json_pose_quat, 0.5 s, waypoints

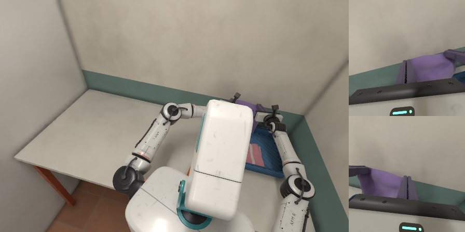R 859 -41 236, 86 44 -26, 45 -89 0, 2. L 807 112 237, 93 15 -34, 16 -99 0, 2. Base. Camera -123 -17 887, 63 36 -69, 55 -83 7
{"right": {"position": [0.859, -0.041, 0.236], "rotation": [0.140, -0.772, -0.187, -0.591], "gripper": 0.002}, "left": {"position": [0.807, 0.112, 0.237], "rotation": [0.044, -0.817, -0.064, -0.571], "gripper": 0.002}, "base": [0.000, 0.000, 0.000]}

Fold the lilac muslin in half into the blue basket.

{"right": {"position": [0.838, -0.049, 0.213], "rotation": [0.136, -0.785, -0.190, -0.574]}, "left": {"position": [0.782, 0.104, 0.215], "rotation": [0.044, -0.833, -0.063, -0.547], "gripper": 0.000}}
